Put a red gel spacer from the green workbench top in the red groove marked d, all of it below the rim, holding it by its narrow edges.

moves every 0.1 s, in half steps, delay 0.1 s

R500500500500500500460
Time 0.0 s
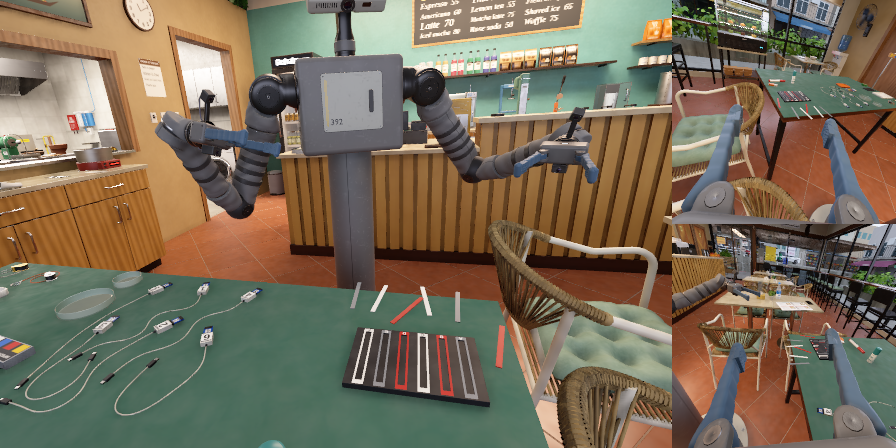C519 R461517436592516464470472409124e416569512 L619541425439518423422497562124e624558546

R510502490504502503460
R524508473512504505460
R545514449522508511500
R565522431530512513460e482490423
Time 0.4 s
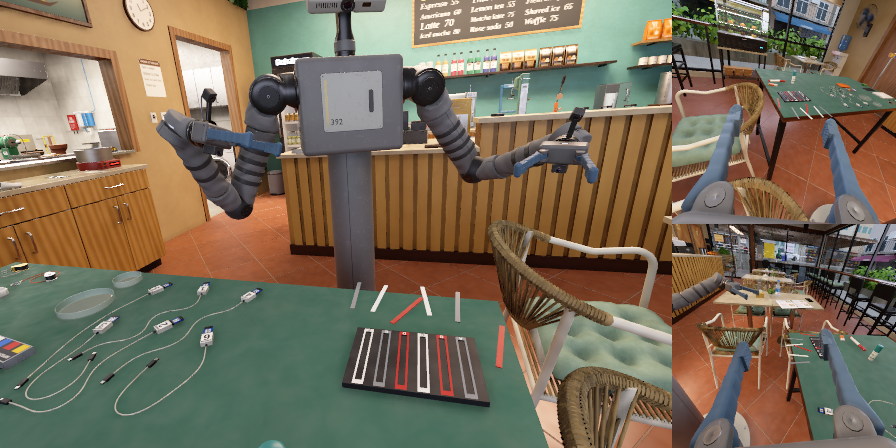C519 R465518432591521464469477408085e414569508 L619541425439518423422497562124e624558546

R577526420534516515460e488488408
R582530417535522517460e494486404
R579534421532526516477e501486408
R578536426530530517500e508486413
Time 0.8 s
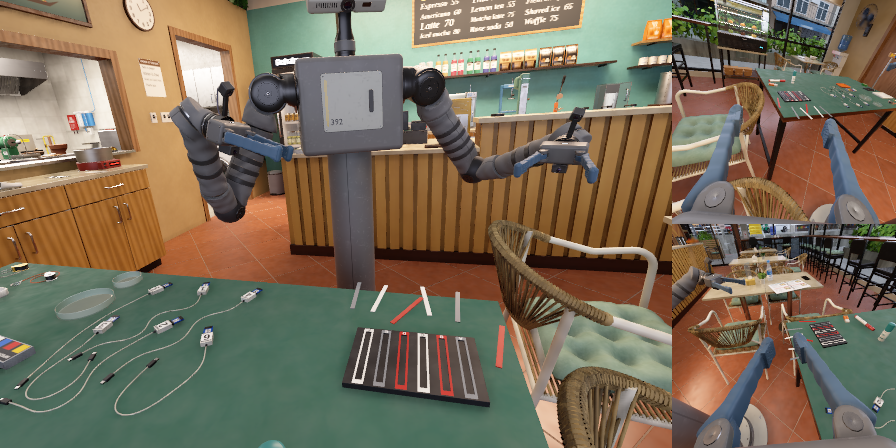C519 R478523418584537461460492408027e413566492 L619541425439518423422497562124e624558546

R576538432529534516500
R576540435527536515500
R571540439524538514500e504474422
R569542443523538512500e489462419
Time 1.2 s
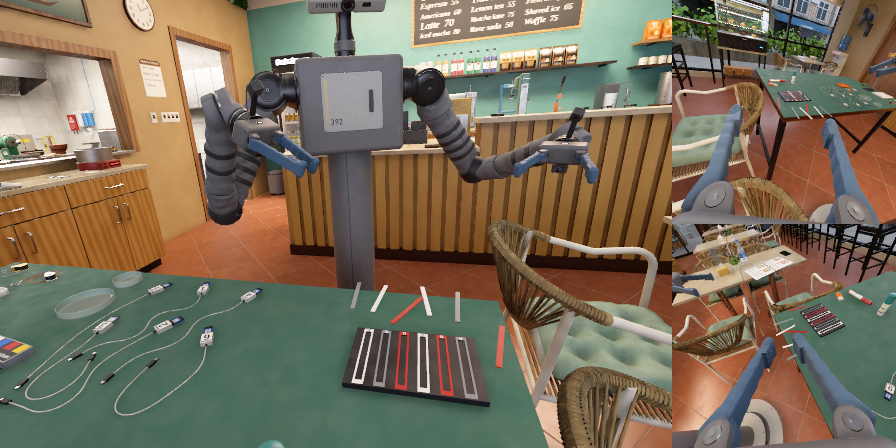C519 R491530407572551453443503418027e415563478 L619541425439518423422497562124e624558546

R562538451519536513500e456436414
R554534461515530510500e423402408
R545530470512526509500e402362399
R536528475511524508500e405336397
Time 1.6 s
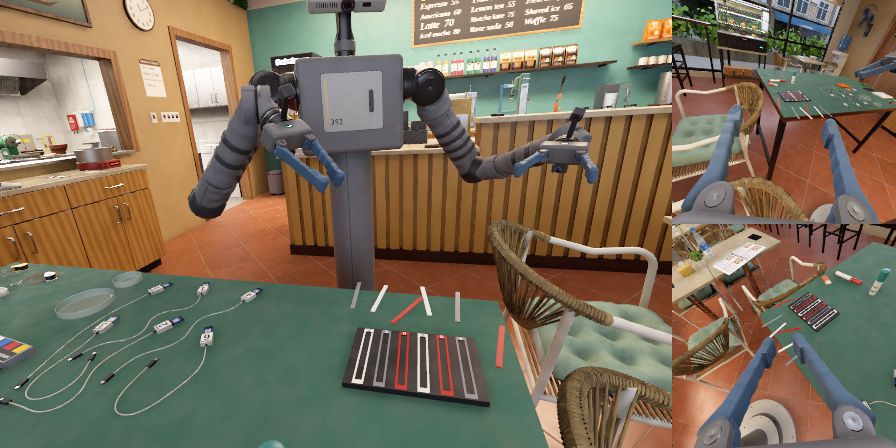C519 R502536399558561446429506430027e405548461 L619541425439518423422497562124e624558546

R529526479510522506500e425328402
R524524482509520504500e451330413
R521522484508518502500e474334421
R519522485509516504500e495336425
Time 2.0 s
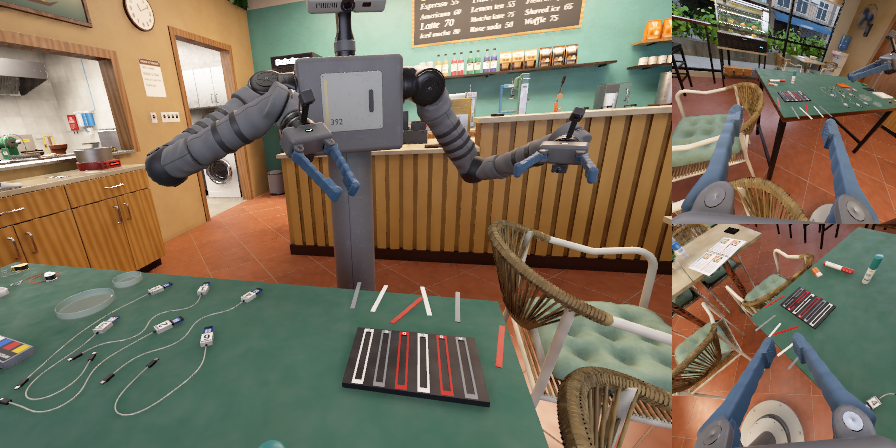C519 R507540396549565442420506440027e396520445 L619541425439518423422497562124e624558546

R521522484509516504500e518334426
R520524482510518506500e540338429
R519524480508520507500e558358435
R519524480508522507500e570394445
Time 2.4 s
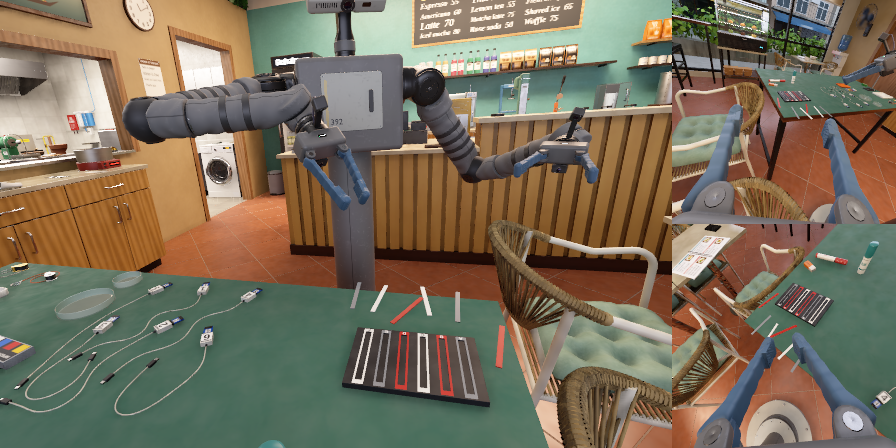C519 R511544393541569440414507449027e401493432 L619541425439518423422497562124e624558546

R528530480509526509500e590428445
R537538477511534512500e614456441
R545546475512538514500e632474442
R547550474512542514500e642474450
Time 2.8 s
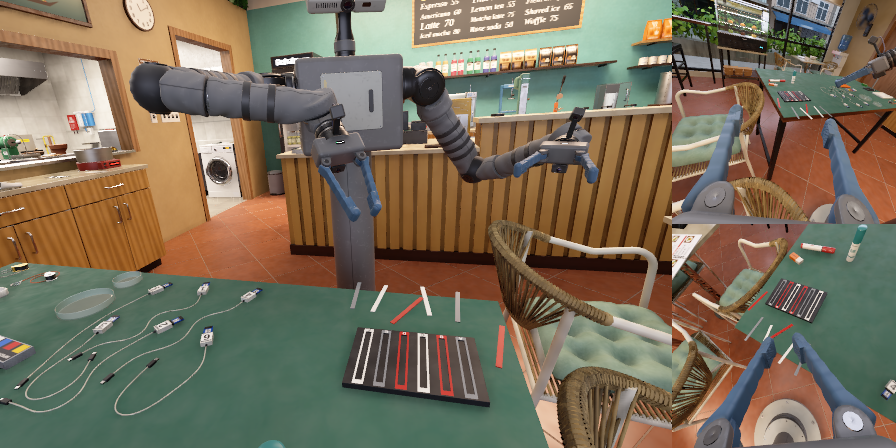C519 R516550389525575439406504466027e418484423 L619541425439518423422497562124e624558546

R545552475512542514500e645466460
R545550475510542513500e649460471
R544552476510542513500e648466481
R542554476510542513500e639488491
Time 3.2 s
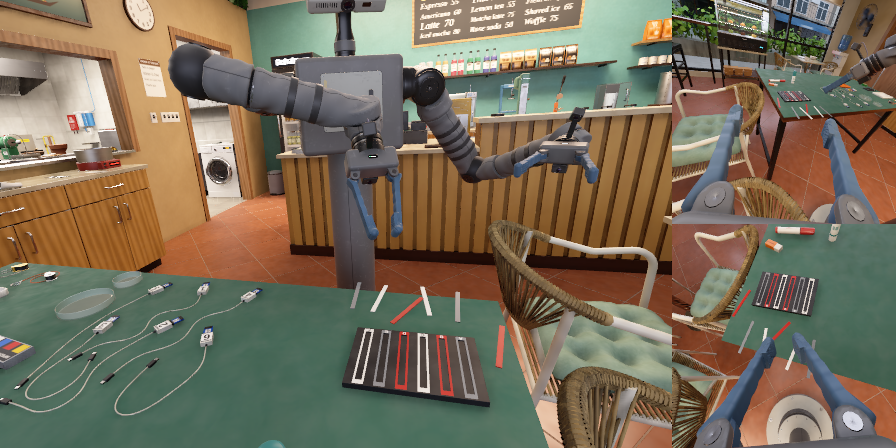C519 R524559384504580440400498491027e443478417 L619541425439518423422497562124e624558546

R542556476510542513500
R539560476510542513500
R536562475510538513500
R532562475509532511500
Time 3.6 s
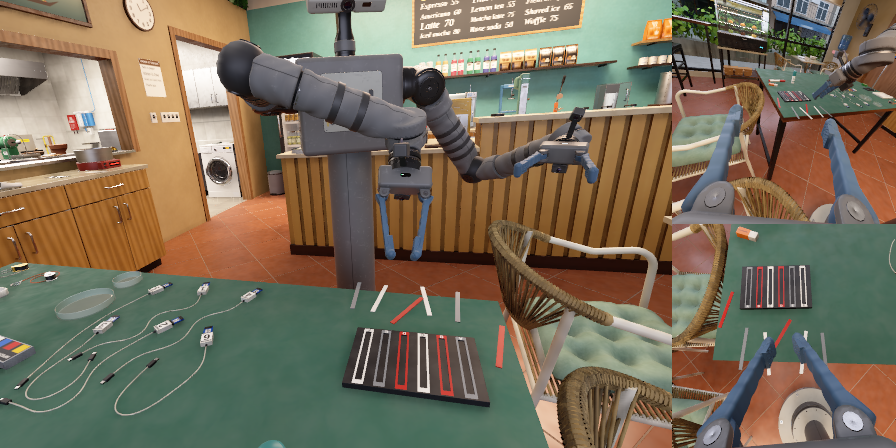C519 R531569380483583447402490516027e465482417 L619541425439518423422497562124e624558546

R524552477506524506500
R516540480504516503500
R509526483501508502500
R506516490
